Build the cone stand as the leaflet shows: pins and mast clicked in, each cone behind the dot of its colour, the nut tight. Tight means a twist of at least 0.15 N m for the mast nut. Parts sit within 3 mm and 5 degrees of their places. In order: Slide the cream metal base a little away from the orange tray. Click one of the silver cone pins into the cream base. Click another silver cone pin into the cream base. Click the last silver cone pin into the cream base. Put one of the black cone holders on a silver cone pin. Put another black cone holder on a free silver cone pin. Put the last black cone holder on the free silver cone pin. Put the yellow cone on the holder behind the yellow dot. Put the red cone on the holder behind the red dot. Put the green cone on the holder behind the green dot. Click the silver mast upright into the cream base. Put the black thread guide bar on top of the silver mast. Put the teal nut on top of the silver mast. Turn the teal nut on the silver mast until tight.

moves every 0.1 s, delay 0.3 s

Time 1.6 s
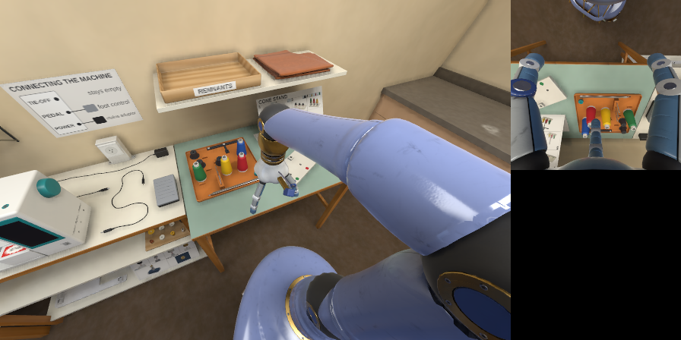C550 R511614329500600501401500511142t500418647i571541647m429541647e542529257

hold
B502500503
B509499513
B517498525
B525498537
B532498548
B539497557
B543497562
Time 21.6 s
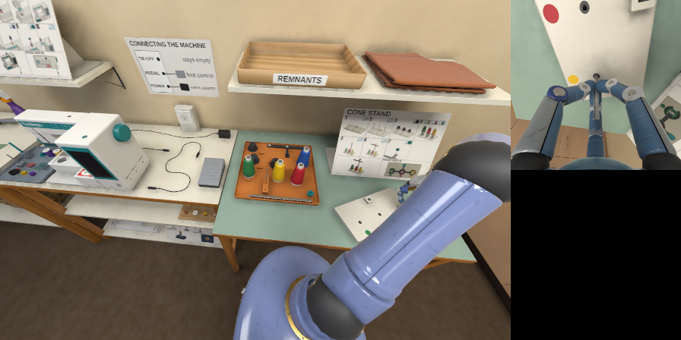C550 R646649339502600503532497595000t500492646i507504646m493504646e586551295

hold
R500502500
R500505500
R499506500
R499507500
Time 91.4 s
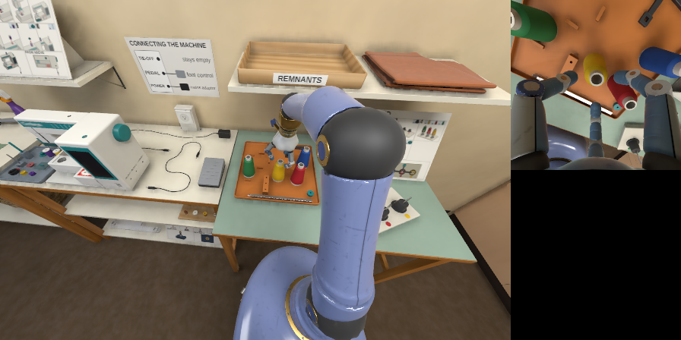C550 R527628378499599514600502495058t500463646i532518646m468518646e533537294

R500525503
R500520502
R500514501
R500507500
hold
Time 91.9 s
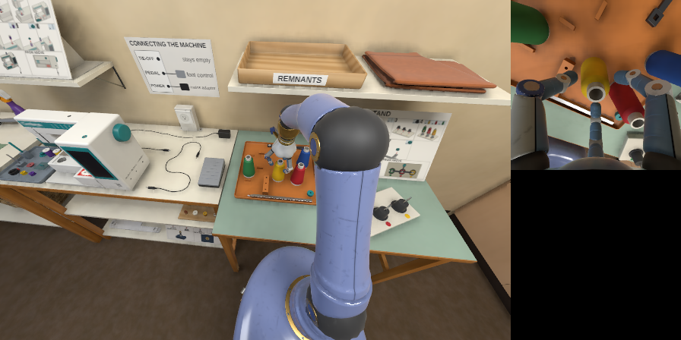C550 R527639380499599514600502495058t500463646i532518646m468518646e532540298

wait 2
Rt500504500i496498500m504498500
hold
Rt500504500i496498500
Rt500504500i496498500m504498500
Rt500504500i496498500m504498500
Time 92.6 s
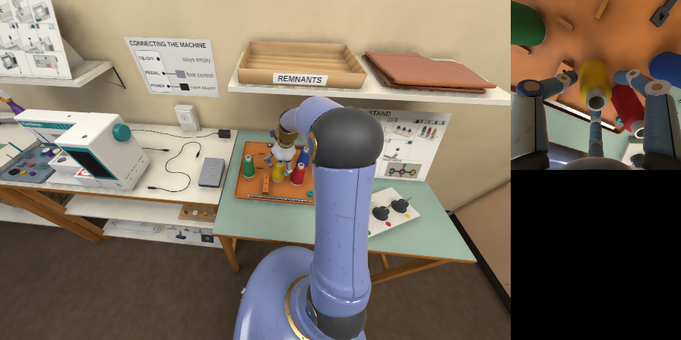C550 R527642380499599514600502495057t500464646i532518646m469518646e532541300

Rt500504500i496498500m504498500
Rt500504500i496498500m504498500
Rt500499500i496498500m499500500
R501493499t500502499i498499499m502498499
R501480498t500506498i493496497m508495497
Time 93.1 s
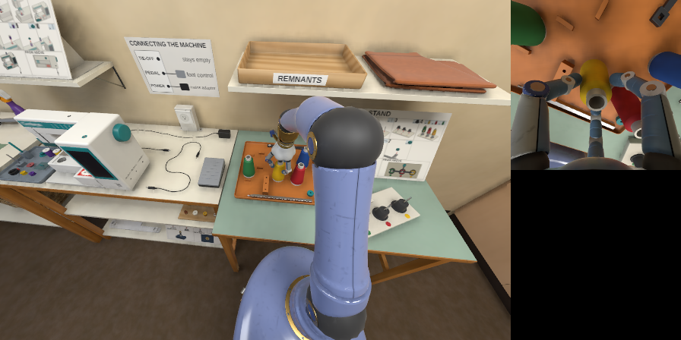C550 R527642380499599514600502495044t500470646i525515646m474515646e532541300

R503467494499500501500t500511497i489493496m514492495
R506457487t500511497i489493496m513493495
R510454481499500501500t500508497i490494496m510494496
R514453478499500501500t500506498i493496497m507496498
R497511505500500500500t500497503i504502504m495503505
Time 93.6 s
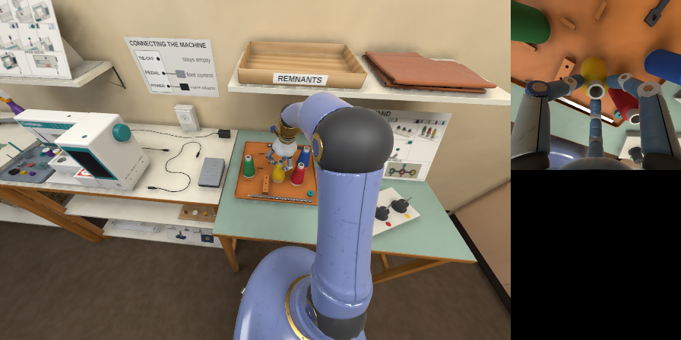C550 R528634379498599514600503495031t500475645i519512645m480511645e533538296

Rt500496504i505503505m495503505
Rt500497504i504502505m496502505
Rt500502502i499500502m501499502
Rt500504501i497498501m503498501
Rt500506500i496498500m505498500
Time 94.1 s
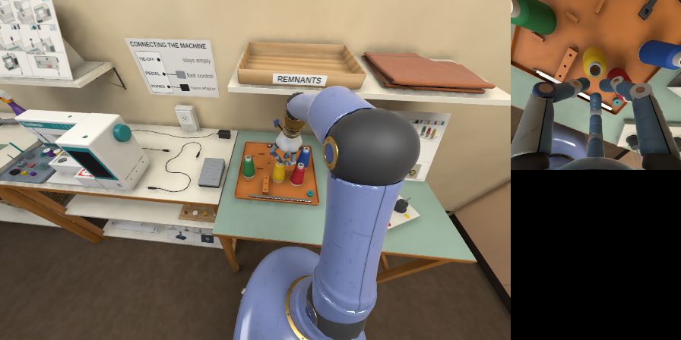C550 R529628376498599513600503495019t500480645i514508645m486508645e535536291

Rt500506500i495497500m505497500
R500500500t500506500i495497500m505497500
Rt500506500i495497500m505497500
Rt500506500i495497500m505497500
R500497500t500495499i505503499m495503499
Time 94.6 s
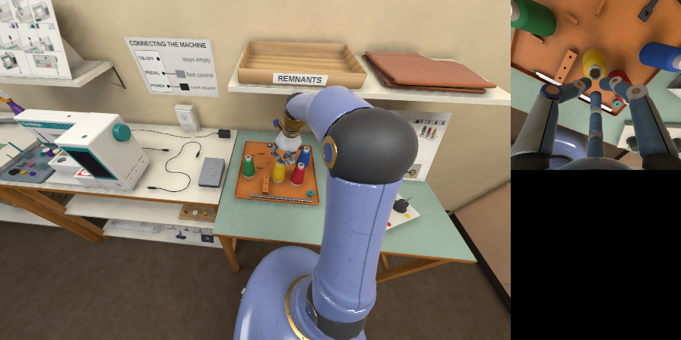C550 R529627376497599514600503495012t500486647i512507647m489507647e535536292

R498491501t500488499i511506499m489507499
R497491502500500499500t500482499i516509499m484509499
R497498503t500482500i517510500m483510500
R498506503t500483500i516509500m484509500
R499509503
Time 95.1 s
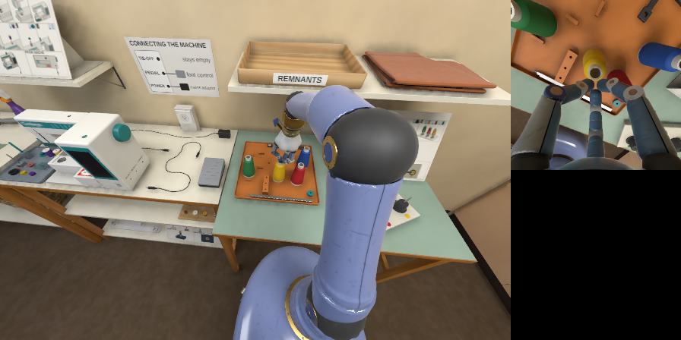C550 R529626376497599514600503495010t500486647i511506646m489506646e535536291

R500509501i506504500
hold
hold
hold
R500510502
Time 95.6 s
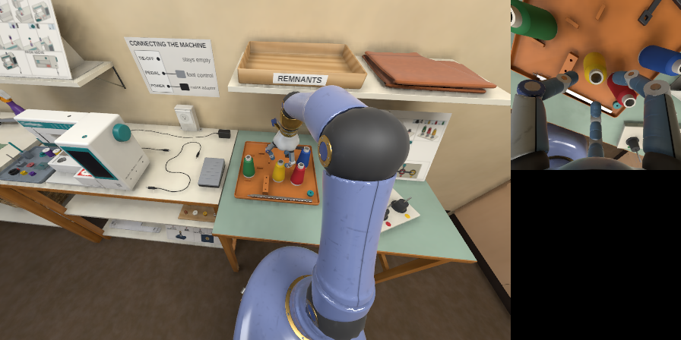C550 R528628378498599514600502495056t500464646i531518646m469518646e534537293

R500521503
R499526503
R499525503
R500520503
R501514502
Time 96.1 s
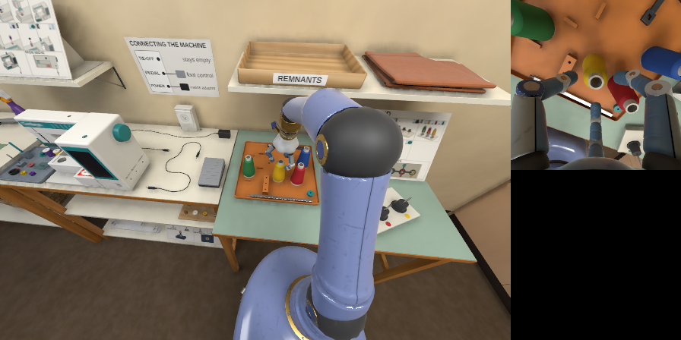C550 R528633378498599514600502495057t500463646i531518646m468518646e533538296

R500507500
hold
hold
hold
Rt500502500i498499500m502499500
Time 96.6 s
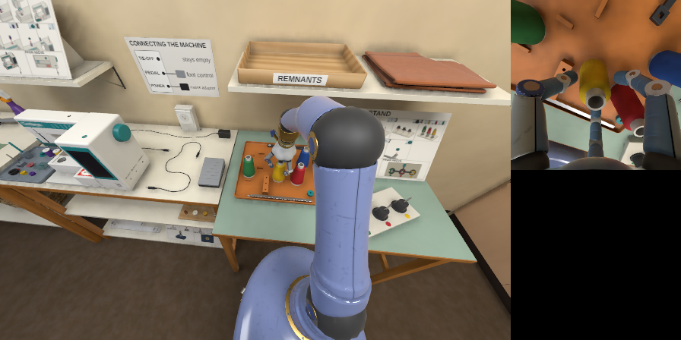C550 R527642380498599514600502495057t500463646i531518646m468518646e532541300

Rt500504500i497498500m504498500
Rt500504500
Rt500504500i497498500m504498500
Rt500504500i497498500m504498500
Rt500504500i497498500
Rt500504500i497498500m503498500
Rt500504500i497498500m503498500
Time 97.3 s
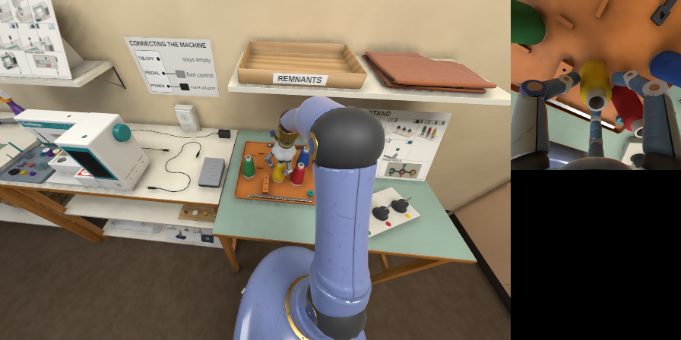C550 R527642379498599514600502495049t500467646i528517646m472516646e532540300

R501497500t500499500i497498500m501499500
R501486500i497498500m499500500
R502472498t500504499i497498499m504497499
R504460495t500510497i490495496m511494496
R508453492501500499500t500515495i485491493m518490492
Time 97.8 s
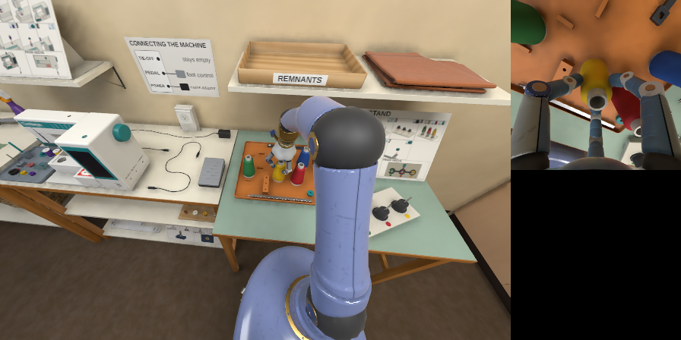C550 R527641379498599514600502495042t500471647i525514646m475515647e532540300

R513450489t500499501i501501501m500500501
R518451485t500499502i502501503m498501503
R527460484499500499500t500498504i504502505m496502505
R535470483t500502501
R544482482499500499500t500504501i497498501m503498501
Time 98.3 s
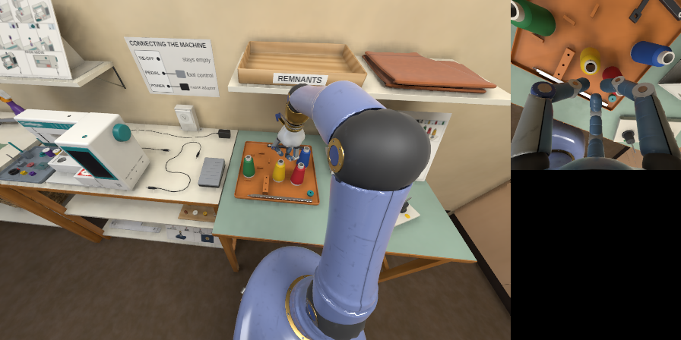C550 R532618375499599515600502495022t500479644i515509643m485509643e535535289

R549490482t500505500i495497500m504498500
R553496482t500505500i495497500m505497500
R554500483499500499500t500506500i495497500m505497500
R554502484t500505500i495497500m505497500
R554503485499500500500t500505500i495497500m505497500
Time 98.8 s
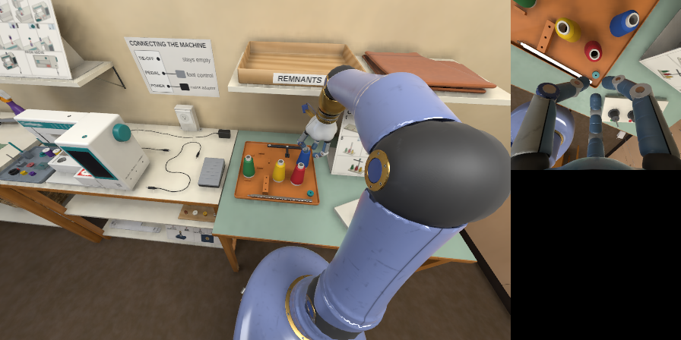C550 R553606366500599515600501495019t500482647i515509647m485509647e541531278

R554504485t500506500i495497500m505497500
R553504485498500500500t500506500i494497500m505497500
R554504485t500506499i494497499m505497499
R554504485499501500500i495497497m505497497
R554504485t500509495i488493492m513493492
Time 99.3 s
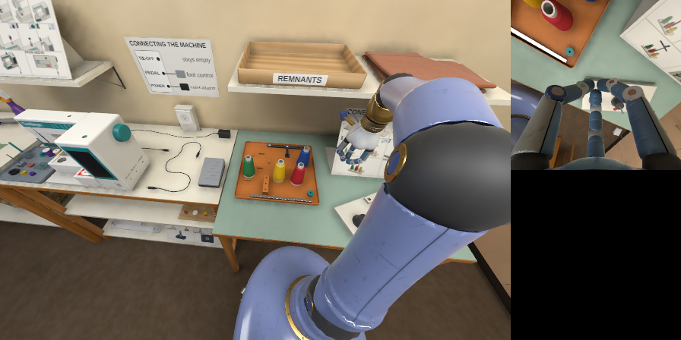C550 R583608358500599514600501495003t500490647i508505647m492505647e546531277

R554504484499500500500t500514492i482489487m519489487
R553504485t500515491i481489487m520489487
R554504485i481489487m519489487
R555505485
R553506485499500500500
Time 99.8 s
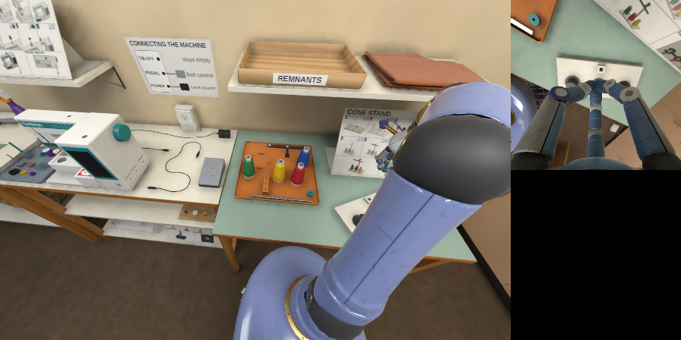C550 R611610349499599511600502495000t500493647i506503647m494503647e554534285

R547507486
R540507488
R529506491
R520504495
R510502498
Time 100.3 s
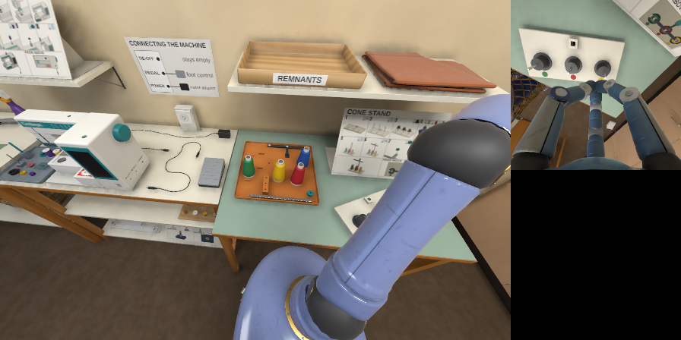C550 R638613342498599510600502495000t500494646i506503647m495503647e568541294

hold
hold
hold
R487500504t500514492i482490487m518490487
R472501509t500504496i492495493m508495493
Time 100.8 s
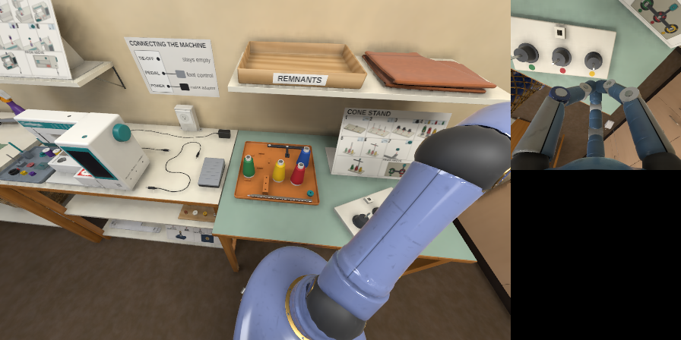C550 R646615340499599510600502495000t500494646i506503647m495503647e575545296

R458501513t500485500i511507499m489507499
R452501515t500472501i519511500m481511500
R447501516t500477501i524515501m475515501
R446501516t500482500i520511501
R446502516501500501500
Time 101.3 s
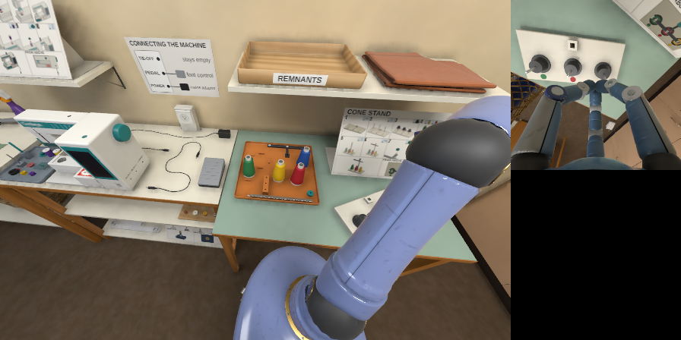C550 R633615344499599510600501495006t500487646i509505645m492505645e568541294

R446502517i505503500
R446501517
R446501517
R446502517
R446502517
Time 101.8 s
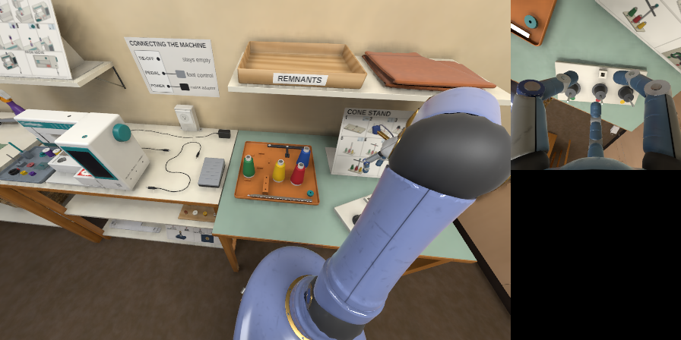C550 R604616353499599512600501495057t500464646i531518646m469518646e554535287

R446502516
R446502517501500500500
R446503517
R446503517
R447503517501500501500
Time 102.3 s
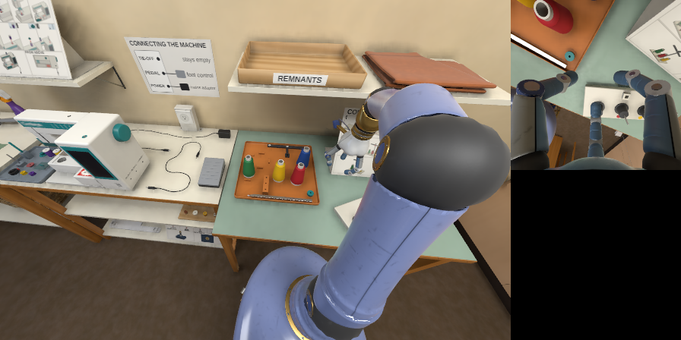C550 R575617362499599512600502495057t500463646i531518646m468518646e546532283

R447503517
R447506516
R448508517
R456514515501500501500
R466517513
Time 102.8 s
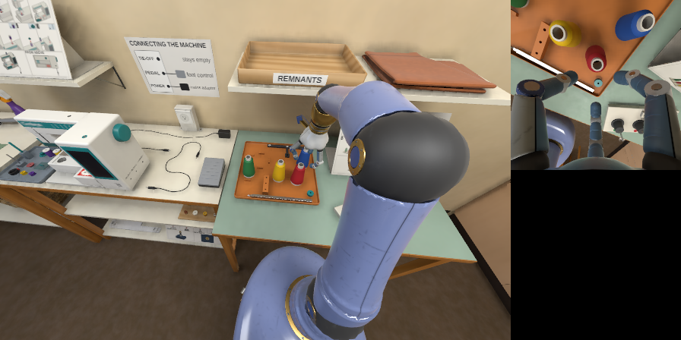C550 R546619371499599513600502495057t500463646i531518646m468518646e540533285

R480518508
R491517505
R499510502
hold
hold
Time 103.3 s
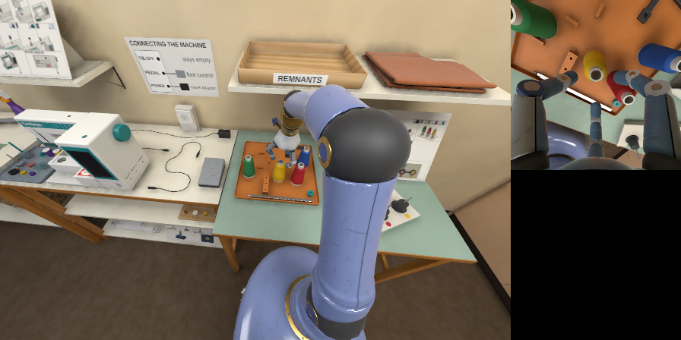C550 R528627377498599513600502495057t500463646i531518646m468518646e534536292

hold
R500510501
R500521503
R500526504
R500526503
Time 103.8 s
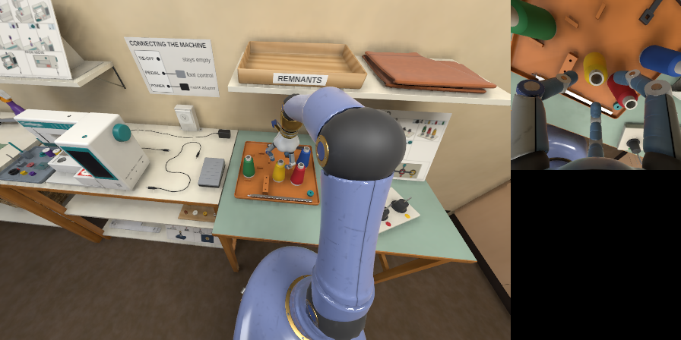C550 R528629378498599514600503495057t500463646i531518646m468518646e533537294

R500521502
R500514502
R500507501
hold
hold
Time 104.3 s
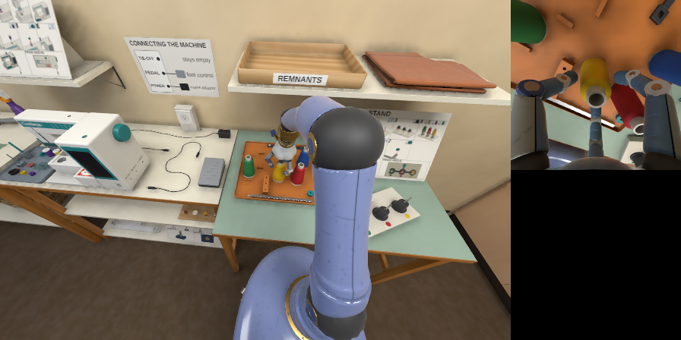C550 R528642379498599513600503495057t500463646i531518646m468518646e532540299

hold
R500500500t500504500i496498500m504498500
hold
Rt500504500i496498500m504498500
Rt500504500i496498500m504498500
Rt500504500i496498500m504498500
Rt500504500i496498500m504498500
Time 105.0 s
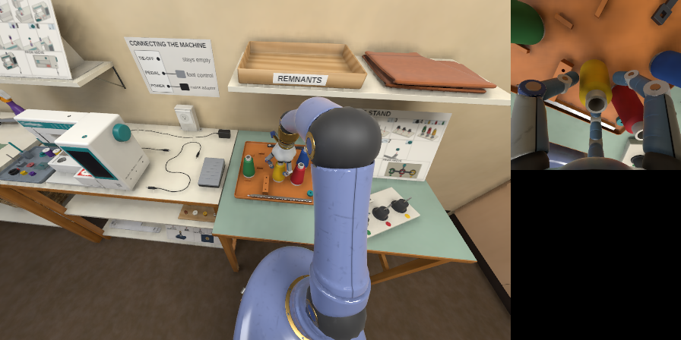C550 R528643379498599514600503495052t500466646i529517646m471517646e532541300

Rt500504500i496498500m504498500
Rt500499500i499499500m499500500
Rt500505498i494496497m507496497
Rt500511496i487492494m514491494
Rt500516494i481489491m520488491
Ri482490492
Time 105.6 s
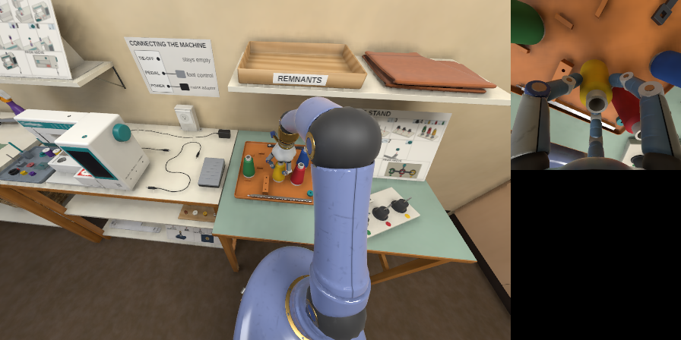C550 R528643379498599514600503495043t500470647i525515647m475515647e532541300

Rm518490492
R500498500
R500495500
R500492500
R500490500
R500491500
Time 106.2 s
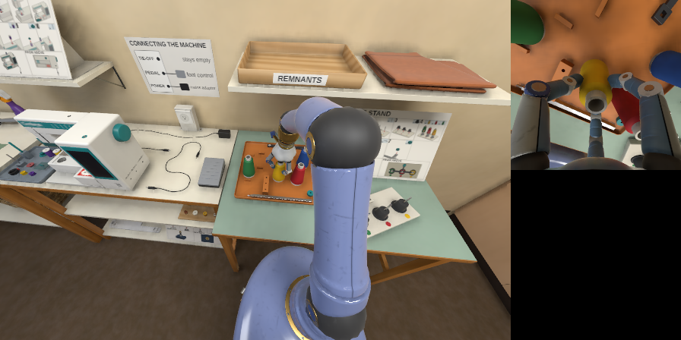C550 R528643379498599514600503495039t500472646i523514646m476514646e532541300

R500495500
hold
hold
R501486498
R503472496
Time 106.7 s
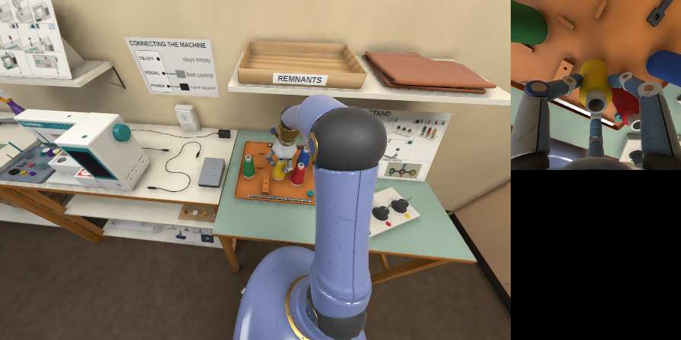C550 R527639380498599514600503495039t500472646i523514646m477514646e532540299

R506460492
R509454490500500501500
R515452487
R522456485
R532465484
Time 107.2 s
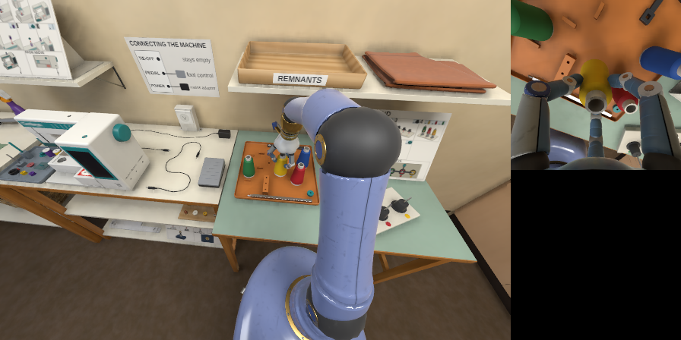C550 R529629378498599514600503495039t500472646i523514646m477514646e534537294

R540476483
R547487484
R550493484499500500500m517489492
R553498484
R553501483
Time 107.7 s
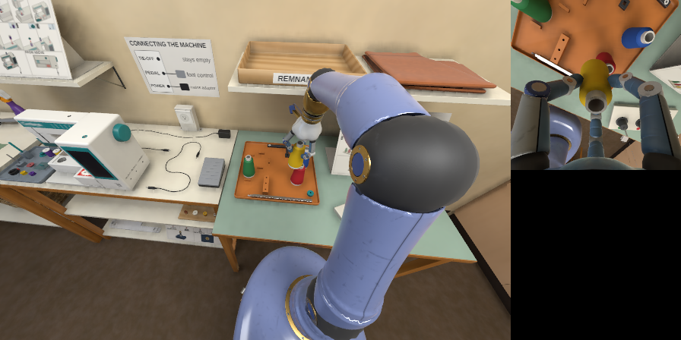C550 R543609370497599514600504495039t500472646i523514646m477514646e540532281

R553502484499500499500
R552502485
R552503485499500499500
R553504485
R553504485
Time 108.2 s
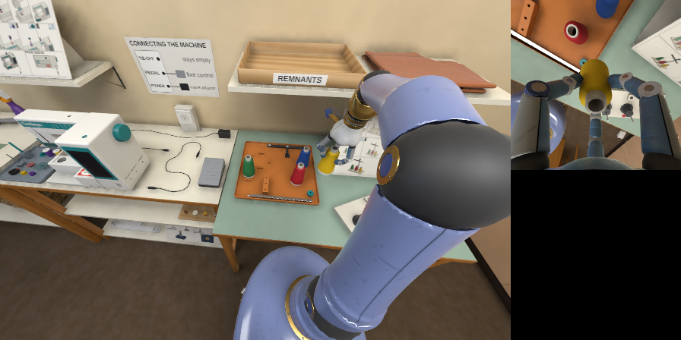C550 R570608361497599514600504495039t500472646i523514646m476513646e545531278

R553504484
R551504485
R552505485499500499500
R553505485i484489493
R552505484
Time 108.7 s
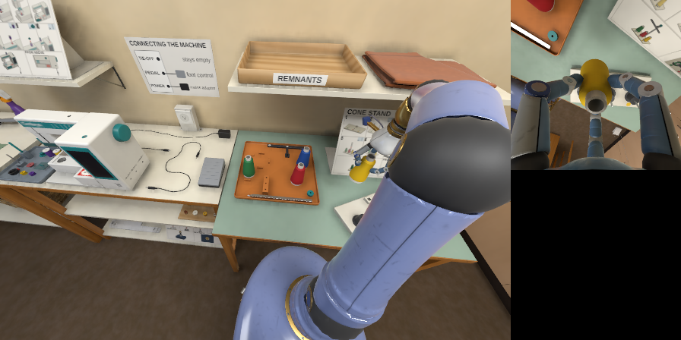C550 R598610353497599513600503495039t500472646i523514646m476513646e551533283

R552505484
R551506485
R546507487e525516516
R539506488
R528504492
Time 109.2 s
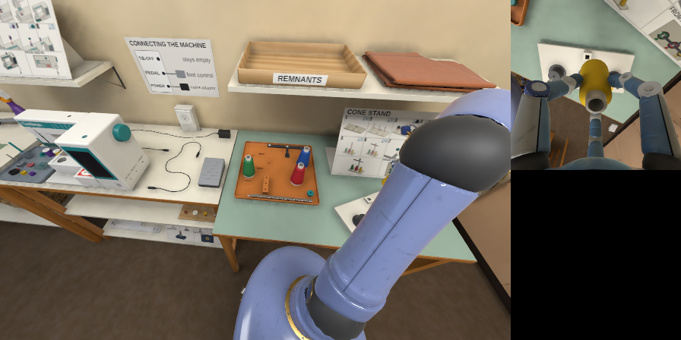C550 R626612345498599511600503495039t500472646i523513646m476513646e563538291

R519503494
R510502497
hold
hold
hold
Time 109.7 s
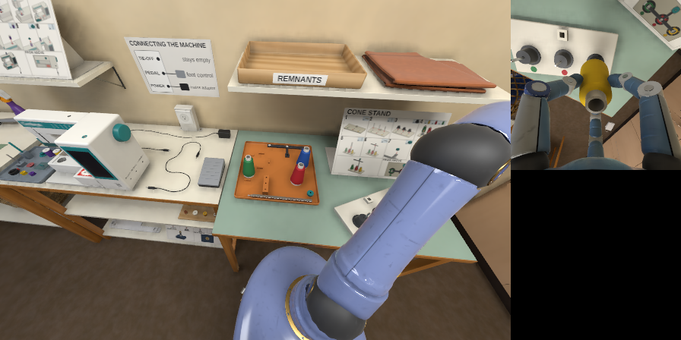C550 R645615340498599511600503495039t500472646i523513646m476513646e574545297

R499511501
R498522501
R498528501
R499528500
R499525499
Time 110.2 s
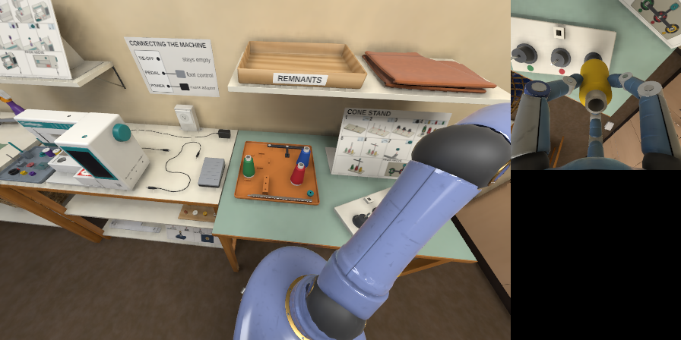C550 R646617340499599512600502495039t500472646i523513646m476513646e574546297

R500521499
R500518500
R500517500
R500513500
R500509499
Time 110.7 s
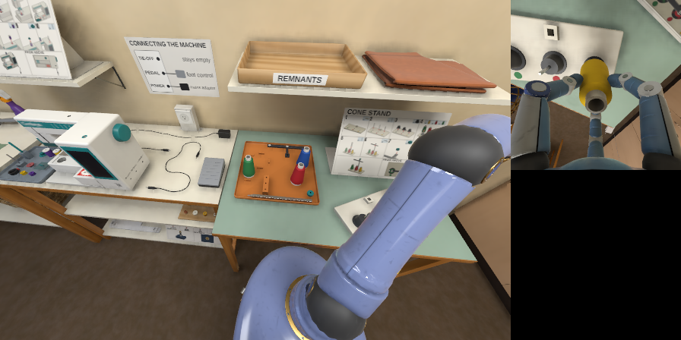C550 R645631340498599511600502495039t500472646i523513646m476513646e576548300

hold
R500501500
hold
hold
Rt500508498i491494497m509495497
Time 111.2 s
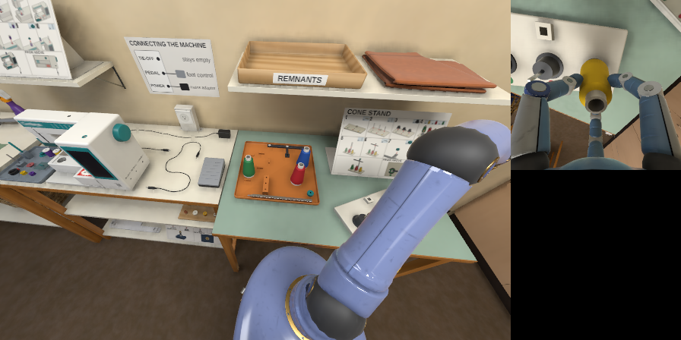C550 R645637340498599512600502495039t500472646i523513646m476513646e577549301

Rt500500499i499500500m501500500
R500501500499501500500t500499500i501500500m499500500
Rt500498500i501501500m499501500
R500501500500501500500t500498500i502501500m498501500
R500498500t500498500i502501500m498501500
R500486499500499500500t500494500i507504500m494504500
R499473498t500495500i506503500
R494465498500499500500
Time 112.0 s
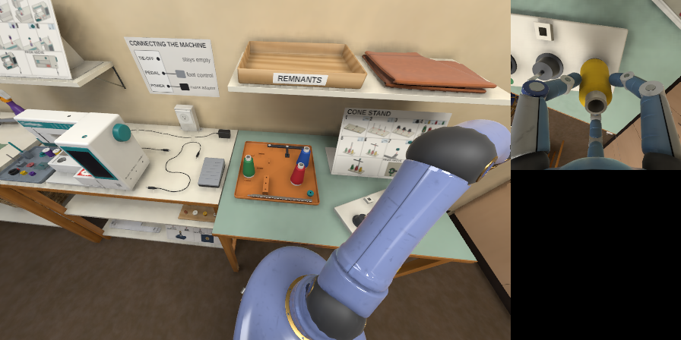C550 R645638340499599511600502494045t500469646i526515646m474515646e576549301

R488465501i502501500
R476472506
R465480511500500500500
R455488515
R449493517500500500500
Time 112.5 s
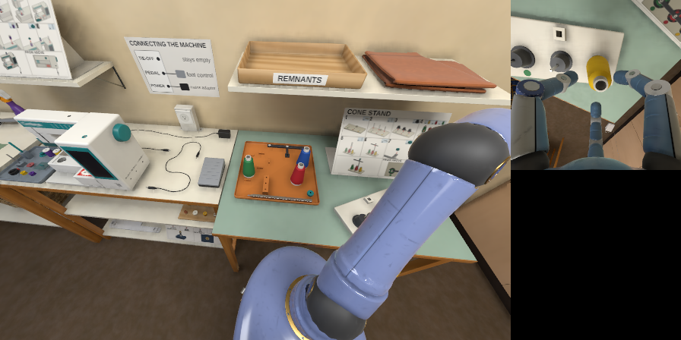C550 R642623340499599511600502495057t500464646i532518646m469518646e573545297

R446497518
R447498518500500500500
R448499518
R447500519501500500500
R447501519
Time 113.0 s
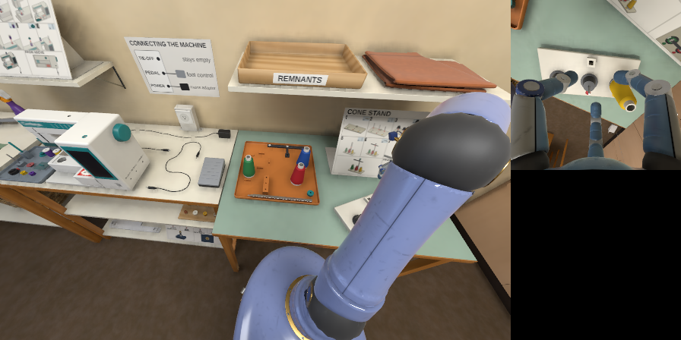C550 R616618348500599512600501495057t500463646i532518646m468518646e558537290

R447501518
R447501518
R447502518
R447502519500500500500
R447503519
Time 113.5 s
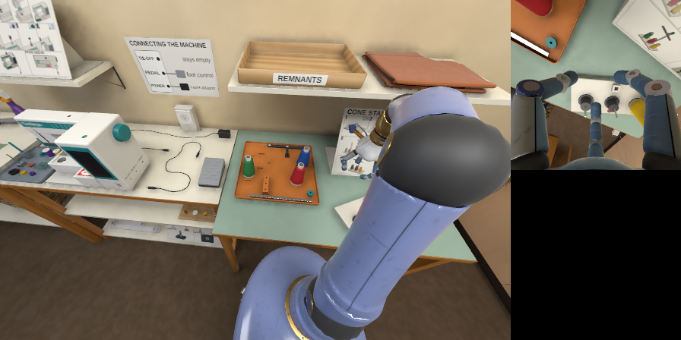C550 R588619358500599513600500495057t500463646i532518646m468518646e548533284

R448505519501500500500
R450508518
R458513516
R468516513
R481517509
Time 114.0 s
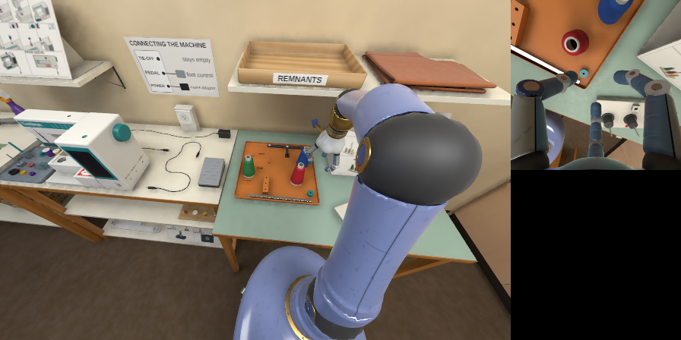C550 R560621368501599513600500495057t500463646i532518646m468518646e542533284

R492515505
R499510502501500500500
hold
hold
R500500500
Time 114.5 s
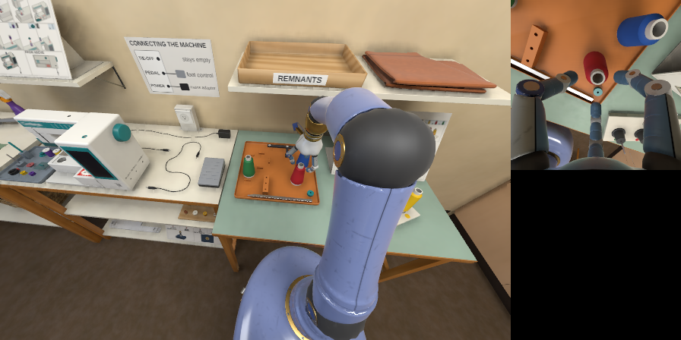C550 R548629373501599513600500495057t500463646i532518646m468518646e537535290

R500502500
R501510501
R501519503
R501525504
R500526504
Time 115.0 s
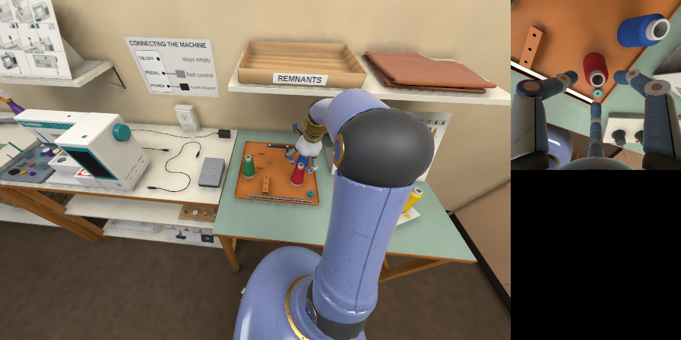C550 R548630373501599514600500495057t500463646i532518646m468518646e537535290

R500521502
R500515502
R501507501
hold
hold
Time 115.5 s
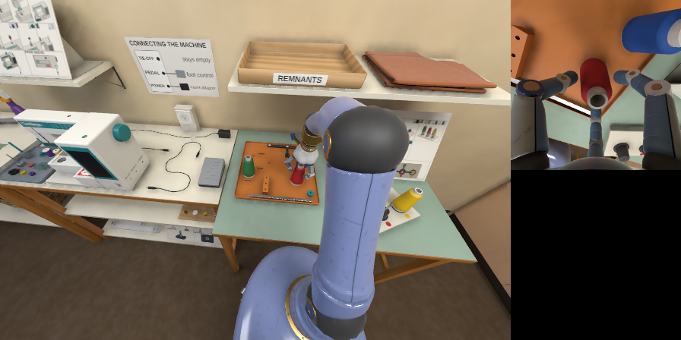C550 R548642375501599514600500495057t500463646i532518646m468519646e537538297

hold
Rt500504500i496498500m504498500
hold
Rt500504500i496498500m504498500
Rt500504500i496498500m504497500
Rt500504500i496498500m504497500
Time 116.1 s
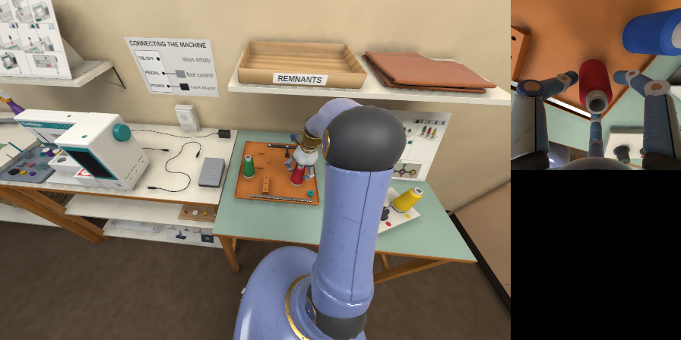C550 R548643375501599514600500495054t500465646i530517646m470518646e536539298

Rt500504500i496498500
Rt500504500i496498500m504498500
Rt500499500i496498500m499500500
Rt500505499i494496498m507496498
Rt500511496i487492494m514492494
Rt500516494i482489491m520489491
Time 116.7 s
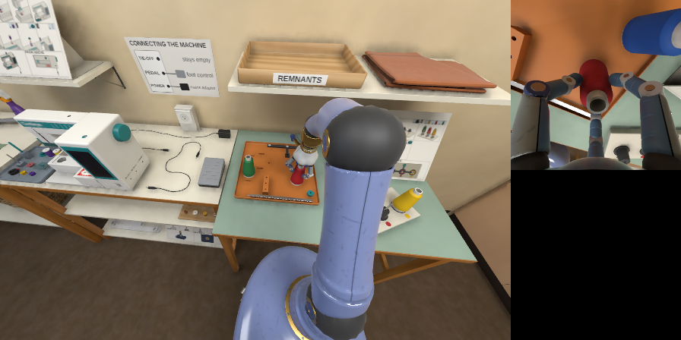C550 R548643375501599514600500495043t500470647i524514647m474515647e536539298

hold
hold
R502488499
R506477497
R515472490
R526473485499500500500
